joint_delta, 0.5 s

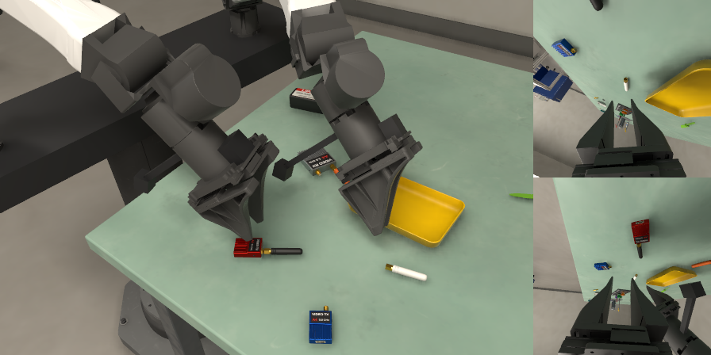R joints 21 38 79 24 86 -2, 571 -96 92, 57 28 -77, -42 91 2, 30. L joints 24 62 48 24 105 50, 668 41 65, 74 -4 -67, -34 83 -43, 29. Camera 957 -336 566, -61 44 -66, 64 76 -9

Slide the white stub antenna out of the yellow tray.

L500520477497503509495
